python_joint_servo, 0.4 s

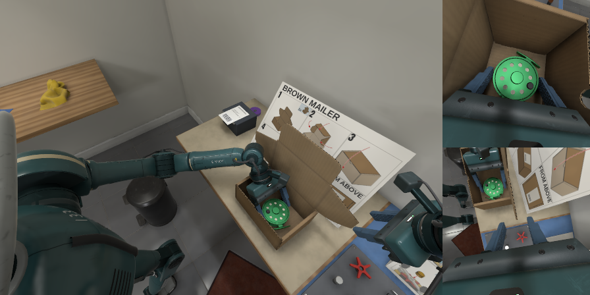R joints 83 31 -43 57 -99 106 -68, 605 -242 1050, 12 42 -90, 99 1 14, 45. L joints 55 5 -45 67 -110 80 -49, 543 -66 849, -1 -64 -77, -100 0 1, 93. Torso joints 335. Base. Camera 279 -202 1502, 32 55 -77, 83 -55 -5
right.servo_j([1.447, 0.544, -0.753, 1.003, -1.733, 1.851, -1.192])
right.gripper.move(0.045)
left.servo_j([0.955, 0.092, -0.787, 1.169, -1.920, 1.394, -0.851])
left.gripper.move(0.093)
torso.move(0.335)
base.move(0.000, 0.000, 0.000)

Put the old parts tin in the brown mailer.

right.servo_j([1.446, 0.544, -0.754, 1.002, -1.733, 1.850, -1.192])
left.servo_j([1.027, 0.083, -0.735, 1.228, -1.910, 1.501, -0.763])
